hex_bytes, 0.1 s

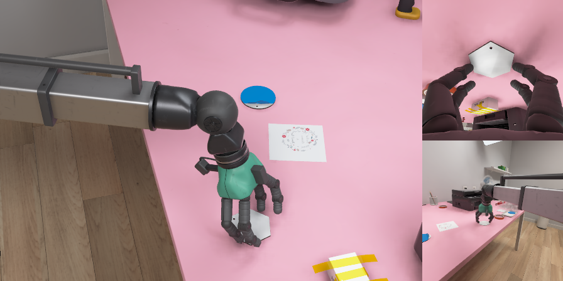R 93 954 768, 32 93 -18, 50 0 87, 69, tips 18 -41 147, 18 43 147, -18 43 147, -18 -43 147. Camera 976, 1 70 72, 100 -1 0

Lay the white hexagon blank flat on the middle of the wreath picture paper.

8008008008008008008D680080F8008007DA8008007E0800800820800
